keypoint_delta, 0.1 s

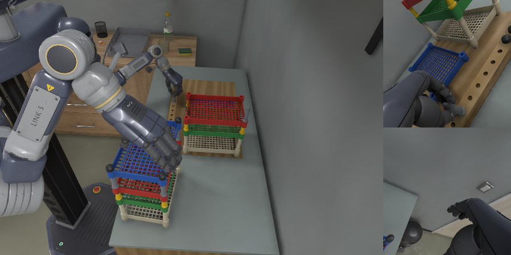R -71 420 348, 0 100 0, 95 0 -30, 96, tips 15 -12 123, 21 106 124, 4 106 125, -13 107 122, -28 104 102. L -64 868 1120, 0 100 0, -88 0 47, 7, tips 15 -35 124, 24 -56 126, 6 -59 125, -10 -40 64, -21 -39 57. Base. Camera 945, 3 71 71, 100 -4 0

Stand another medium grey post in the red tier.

R500500500 L500493500507499497494499504t501489497i499507497m500504499r500500497l501500498 B500500500
